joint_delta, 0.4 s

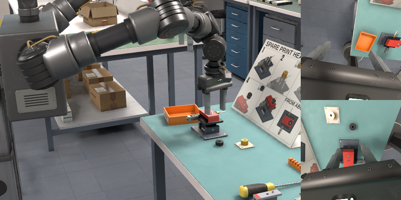R joints 110 7 -125 73 -64 29 -134, 620 -137 116, 0 0 -100, -94 -35 0, 55. L joints 125 11 -128 69 -75 43 142, 619 203 261, 0 0 -100, 0 -100 0, 110. Torso joints 745. Camera 97 -1634 712, 19 92 -33, 98 -21 -5

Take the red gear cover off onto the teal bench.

R467420527420474505621500 L500499500499500500500500
